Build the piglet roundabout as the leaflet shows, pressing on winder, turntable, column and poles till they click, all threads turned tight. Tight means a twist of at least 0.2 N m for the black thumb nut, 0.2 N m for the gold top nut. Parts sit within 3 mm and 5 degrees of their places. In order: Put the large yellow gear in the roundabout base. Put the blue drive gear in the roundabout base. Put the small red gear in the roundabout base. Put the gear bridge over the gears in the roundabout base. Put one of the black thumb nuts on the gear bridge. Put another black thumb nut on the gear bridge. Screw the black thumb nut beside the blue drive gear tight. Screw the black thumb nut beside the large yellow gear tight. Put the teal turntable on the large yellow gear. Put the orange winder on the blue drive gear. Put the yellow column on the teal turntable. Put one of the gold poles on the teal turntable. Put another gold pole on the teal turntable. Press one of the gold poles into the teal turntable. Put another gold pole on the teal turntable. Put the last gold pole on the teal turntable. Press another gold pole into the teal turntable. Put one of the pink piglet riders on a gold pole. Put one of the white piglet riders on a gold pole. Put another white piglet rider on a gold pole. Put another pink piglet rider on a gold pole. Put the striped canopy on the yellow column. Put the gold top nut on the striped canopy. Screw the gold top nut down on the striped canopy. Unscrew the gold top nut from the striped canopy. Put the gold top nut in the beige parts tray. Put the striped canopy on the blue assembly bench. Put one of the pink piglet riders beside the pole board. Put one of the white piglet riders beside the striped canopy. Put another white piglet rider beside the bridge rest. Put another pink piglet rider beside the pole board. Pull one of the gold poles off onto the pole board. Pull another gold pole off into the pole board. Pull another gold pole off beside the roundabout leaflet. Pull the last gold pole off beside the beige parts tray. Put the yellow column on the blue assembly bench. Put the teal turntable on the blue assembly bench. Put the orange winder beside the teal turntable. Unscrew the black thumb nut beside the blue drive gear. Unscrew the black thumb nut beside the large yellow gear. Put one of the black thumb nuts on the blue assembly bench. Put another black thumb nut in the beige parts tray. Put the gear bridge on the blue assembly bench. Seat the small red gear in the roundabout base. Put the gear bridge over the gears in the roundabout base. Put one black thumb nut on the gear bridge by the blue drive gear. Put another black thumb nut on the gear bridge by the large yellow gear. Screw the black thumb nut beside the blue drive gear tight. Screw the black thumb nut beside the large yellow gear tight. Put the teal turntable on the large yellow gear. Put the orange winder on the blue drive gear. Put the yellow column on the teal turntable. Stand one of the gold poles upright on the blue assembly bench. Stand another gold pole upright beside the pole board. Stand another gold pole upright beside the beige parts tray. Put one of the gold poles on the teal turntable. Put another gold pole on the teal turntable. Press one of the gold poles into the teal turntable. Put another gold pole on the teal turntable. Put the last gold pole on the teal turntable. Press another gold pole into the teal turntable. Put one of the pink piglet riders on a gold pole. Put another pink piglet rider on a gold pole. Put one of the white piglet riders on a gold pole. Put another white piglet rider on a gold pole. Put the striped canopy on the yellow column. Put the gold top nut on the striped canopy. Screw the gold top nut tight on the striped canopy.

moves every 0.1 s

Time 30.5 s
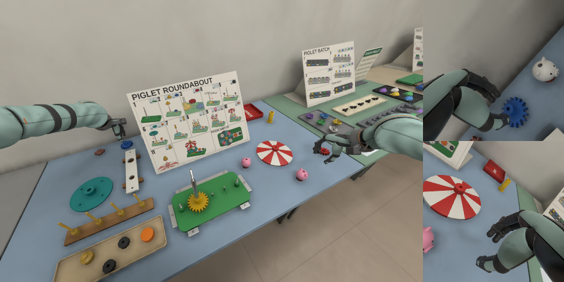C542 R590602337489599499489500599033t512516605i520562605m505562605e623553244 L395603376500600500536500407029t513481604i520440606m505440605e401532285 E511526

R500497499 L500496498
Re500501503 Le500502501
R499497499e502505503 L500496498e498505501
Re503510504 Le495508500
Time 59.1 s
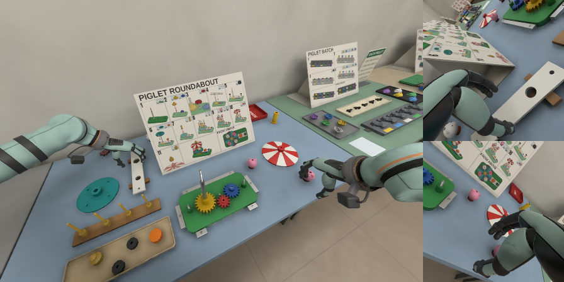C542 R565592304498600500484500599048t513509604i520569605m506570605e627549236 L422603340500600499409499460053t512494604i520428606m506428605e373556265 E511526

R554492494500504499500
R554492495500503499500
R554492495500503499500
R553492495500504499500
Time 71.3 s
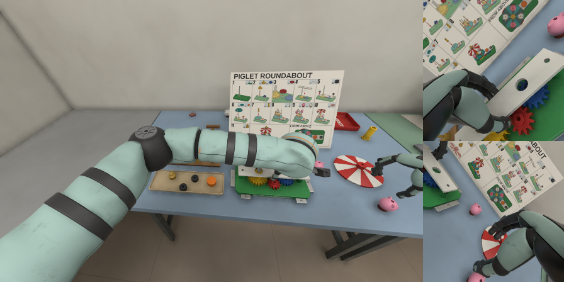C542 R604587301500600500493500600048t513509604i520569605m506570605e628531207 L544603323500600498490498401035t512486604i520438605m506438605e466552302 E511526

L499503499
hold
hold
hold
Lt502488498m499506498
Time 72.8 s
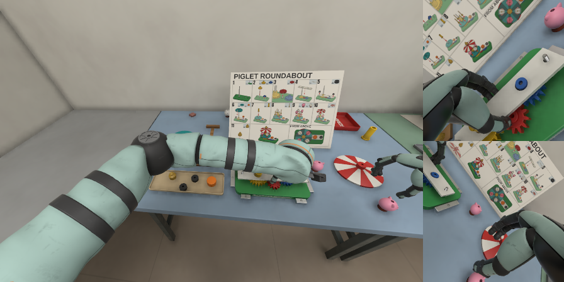C542 R605587301500600500493500600048t513509604i520569605m506570605e628531207 L544607323500600498490498401035t513486604i520438605m505438605e466555302 E511526

Rt500505500i500495500m500495500 Lt500497500i500501500m500501500
Rt500505500 L499498499t500501500i500499500m500499500
Rt500501500i500499500m499500500 Lt500501500i500499500
Rt500505500i500498500m500498500 Lt500502500i500498500m500498500
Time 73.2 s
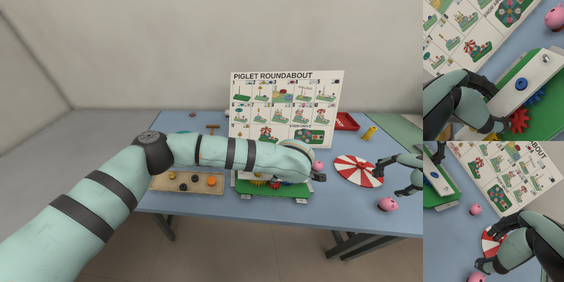C542 R604587301500600500493500600040t513513605i520565605m505566605e628531207 L544607323500600498490498401039t512487604i520436605m505436605e466554302 E511526

Rt500501500m500498500 Lt500502500i500498500m500498500
Rt500502500m500498500 Lt500506500i500494500m500494500
Rt500507499i500496499m500496499 Li500494500
Rt500501500i501500500m500499500 Lt500503500
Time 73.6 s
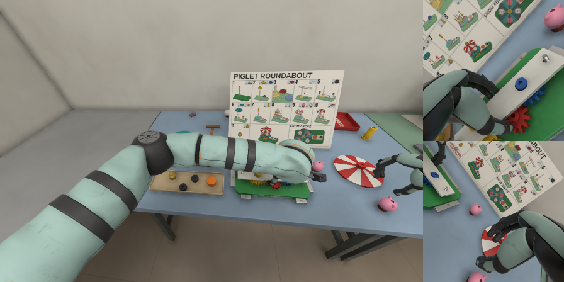C542 R604587301500600500493500600032t513518604i520562605m505562605e628531207 L544607323500600498490498401049t512492605i520430605m505431605e466554302 E511526

Rt500499500i500501500 Lm500498500
hold
hold
R496498499 L499495499
R481500498500497500500 L499482499
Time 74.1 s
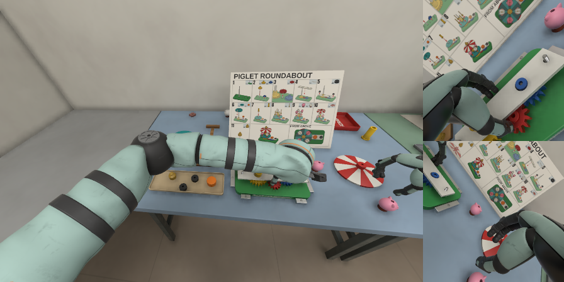C542 R604587301500600500493500600035t513516604i520563605m505563605e628531208 L544607323500600498490498401050t512492605i520429605m505430605e466554302 E511526

R465502496500494500500 L499468500
R454503495500492500500 L498459500
R448504495500491500500 L495456500500499500500
R447504495500491500500 L484457502500497500500
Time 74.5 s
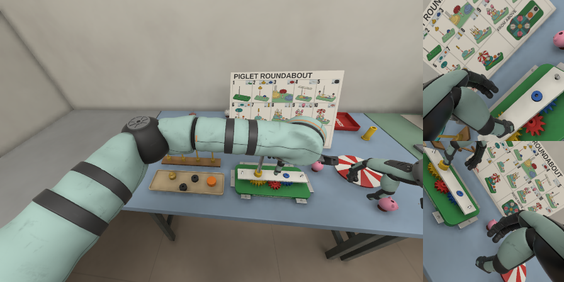C542 R586589299500600500482500598035t513516604i520563605m505563605e630537214 L543591324500600498490498400050t512492605i520429605m505429605e465545303 E511526

R446504496500491500500 L471459503500496500500
R446504497500490500500 L461463504500494500500
R446504498500490501500 L455467505500493501500
R447504501500491501500 L451472505500492501500
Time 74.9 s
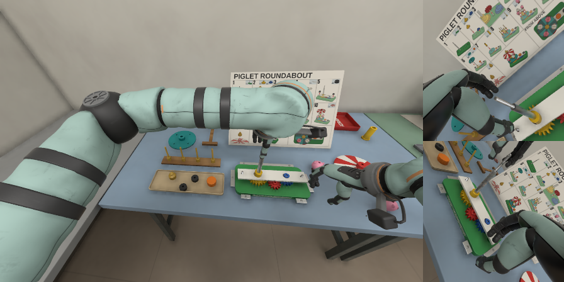C542 R562591298500600500468500595035t513516604i520563605m505563605e628548230 L528575326501600499498499400050t512492605i520429605m505429605e452533304 E511526

R447504504500491500500 L448478505499492501500
R447504509500490500500 L446484506499492501500
R448505513500490500500 L445489507500492501500
R449505516500491500500 L444494506500493501500e454499493
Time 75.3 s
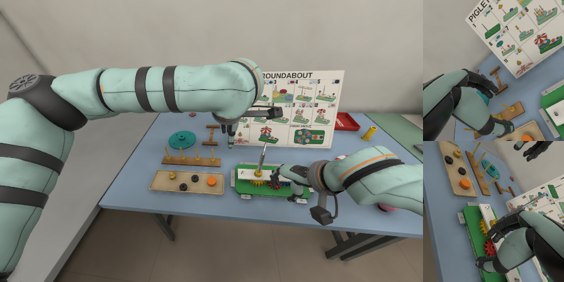C542 R539594302501600500454501589035t513516604i520563605m505563605e618557252 L505568329501600499510499401050t512492605i520429605m505429605e432525303 E511526

R450504517501491501500 L444496506500493501500e455503491
R451504518501491501500 L444497506499492501500e456503488
R452504520501491500500 L444498506499492501500
R452504520501491501500 L444497507500493501500
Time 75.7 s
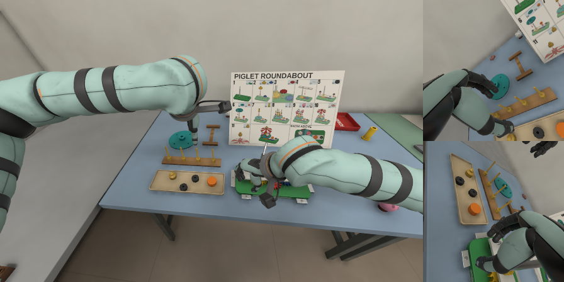C542 R518596311501600500442501582035t513516604i520563605m505563605e601563269 L481567332500600499521499402050t512492605i520429605m505429605e411526297 E511526

R452505520500491501500 L444497506500493501500
R452505520500491501500 L445497505500492500500
R452504520501491501500 L446497506500492500500
R453504520501491501500 L449496505500493501500
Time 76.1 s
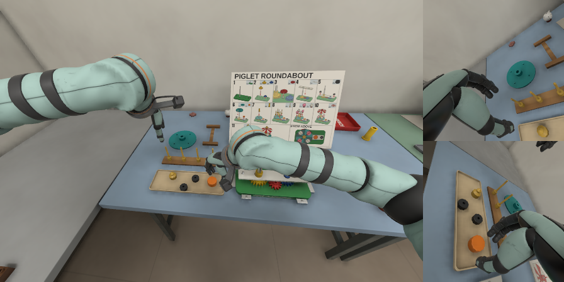C542 R496599320501600499431501573035t513516604i520563605m505563605e581566279 L457566335501600499532499405050t512492605i520429605m505429605e394527286 E511526

R456505519501491501500 L455496504500494501500
R466509515502493501500 L474498502500496501500
R478512510502496501500 L493498500
R491507505
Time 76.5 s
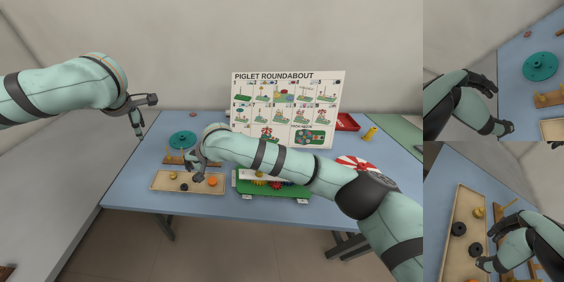C542 R480604326501600500424501565035t513516604i520563605m505563605e565568282 L444566337500600499537499407050t512492605i520429605m505429605e387528279 E511526

R500502502 L502498499
R502499500
R501498499500500501500
R501498499
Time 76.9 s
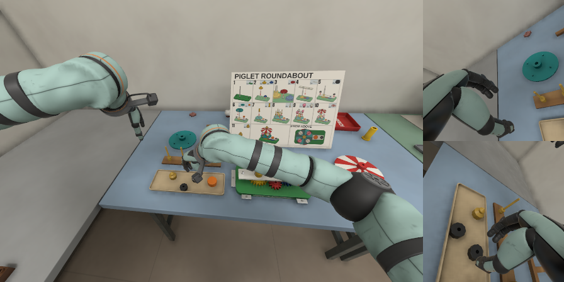C542 R479604327500600500424500565035t513516604i520563605m505563605e564568282 L444565337500600499537499407050t512492605i520429605m505429605e387528279 E511526

hold
hold
hold
R502498499 L502498498
L503497498
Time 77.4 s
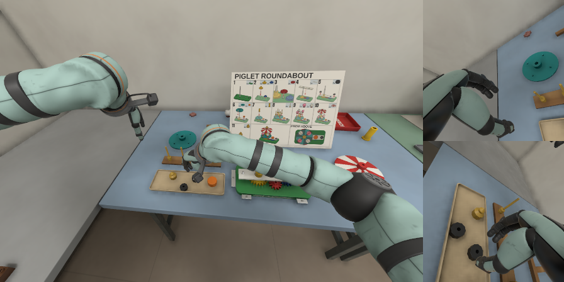C542 R480604327500600500424500565035t513516604i520563605m505563605e565568282 L444566337500600499537499407050t512492605i520429605m505429605e387528279 E511526

R502498499
L501498499
hold
hold
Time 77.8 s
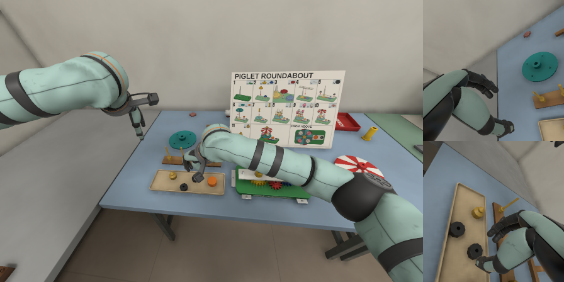C542 R480604327500600500424500565035t513516604i520563605m505563605e565568282 L445565337500600499537499407050t512492605i520429605m505429605e387528279 E511526

R500509499
R499519499
R499519499
R500514499
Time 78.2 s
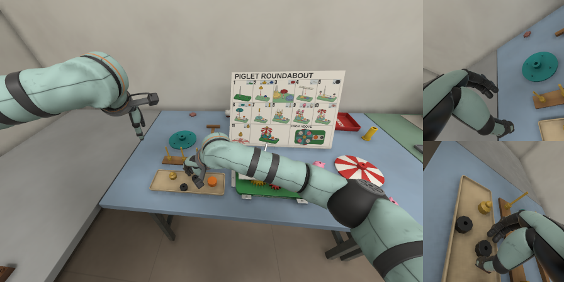C542 R480612327500600500424500565035t513516604i520563605m505563605e564572281 L445565337500600499537499407050t512492605i520429605m505429605e387528279 E511526

R500506498
hold
R501499499
hold
Rt500503500i500497500m500498500
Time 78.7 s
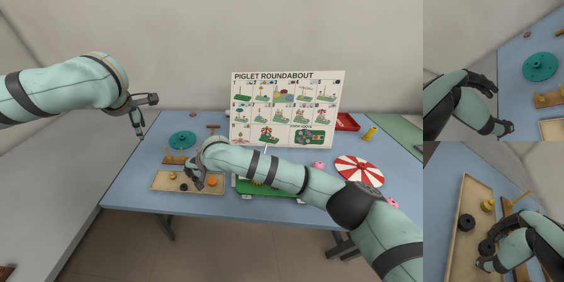C542 R480613328500600500424500565035t513516604i520563605m505563605e564574280 L445565337500600499537499407050t512492605i520429605m505429605e387528279 E511526

Rt500505500i500495500m500495500
hold
Rt500504500i500495500m500495500
Rt500504500i500495500m500495500
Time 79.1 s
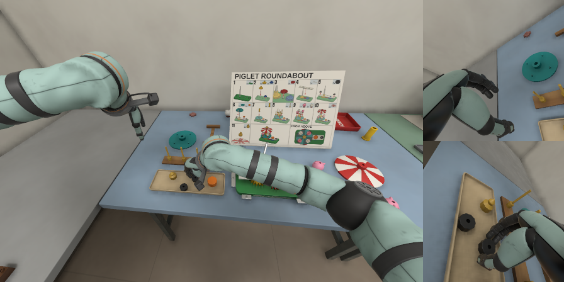C542 R480613327500600500424500565026t513520604i520558605m505558605e564574280 L445565337500600499537499407050t512492605i520429605m505429605e387528279 E511526

Rt500504500i500495500m500495500
Rt500499500i500495500m500501500
Rt500502500i500499500m500499500
Rt500507498i500498499m500497499
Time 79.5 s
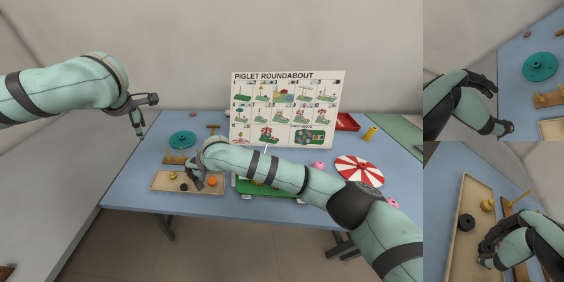C542 R480613328500600500424500565023t513520605i520555606m505556605e564574281 L445565337500600499537499407050t512492605i520429605m505429605e387528279 E511526

Rt501512497i499497498m500495498
R501496498t501507498i500498499m500497499
R501487498t501507499
R503477499500501500500i500497500m500496499
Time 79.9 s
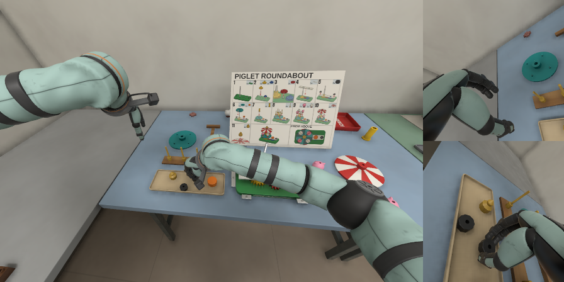C542 R480611327500600500424500565021t513522604i520555605m506556605e564572281 L445565337500600499537499407050t512492605i520429605m505429605e387528279 E511526

R517476498500506500500i499496499
R533480497500511500500t500508498i499495499m500495498
R542484498500514500500t500509498
R545487498500516500500t500510497m499495498
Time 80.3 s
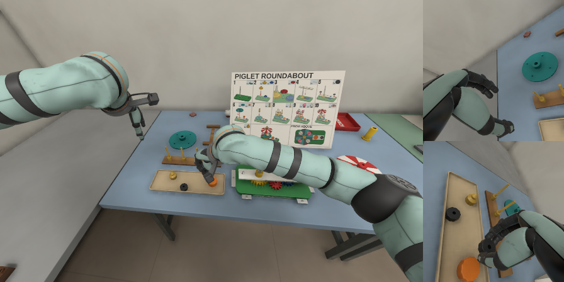C542 R492602327500600500434500575021t513522605i520555605m506555605e575568280 L445565337500600499537499407050t512492605i520429605m505429605e387528279 E511526

R545489497500517499500t500511497i499495499m499494498
R545489497499516499500
R545488498499516500500
R543489498500516500500
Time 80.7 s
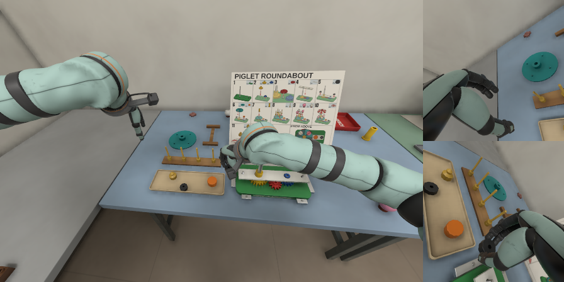C542 R511598326500600500455500589020t513522604i520555605m505555605e590564275 L445565337500600499537499407050t512492605i520429605m505429605e387528279 E511526

R533497498500512499500
R521504498499507499500
R510504499
R503501499500501500500
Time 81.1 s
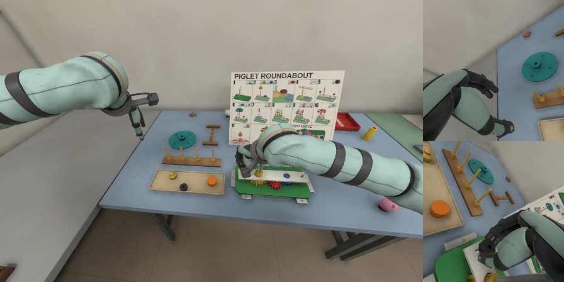C542 R521599326500600500466500594020t513522604i520555605m505555605e596563272 L445565337500600499537499407050t512492605i520429605m505429605e387528279 E511526

R501499499
hold
hold
R500501499500500501500
R499503499
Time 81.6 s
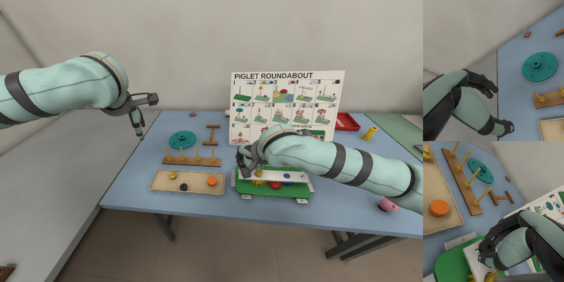C542 R521599326499600500466500594020t513522604i520555605m505555605e596564272 L445565337500600499537499407050t512492605i520429605m505429605e387528279 E511526

R500504499499500501500
R500504499
R500504498
R500503498
